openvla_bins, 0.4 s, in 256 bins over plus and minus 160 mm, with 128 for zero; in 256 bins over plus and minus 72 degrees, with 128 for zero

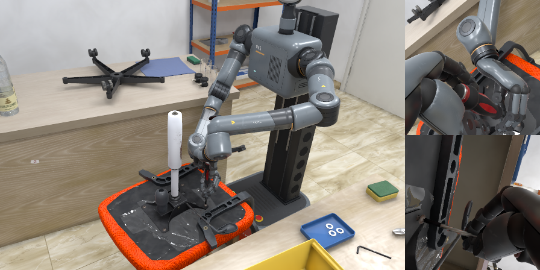R 11 232 1289, -33 85 -41, 93 22 -30, 0, tips 17 43 123, 24 53 125, 6 48 124, -13 47 121. L 15 130 1208, -1 80 60, 46 54 -70, 43, tips 18 -18 123, 26 -77 124, 6 -78 124, -13 -40 62. Camera 1584, 3 -84 -54

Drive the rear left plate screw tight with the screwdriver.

128 128 128 128 128 128 0 128 128 128 128 128 128 128 128 128 128 128 128 127 128 127 129 76 88 115 128 128 128 128 128 129 128 129 128 128 128 129
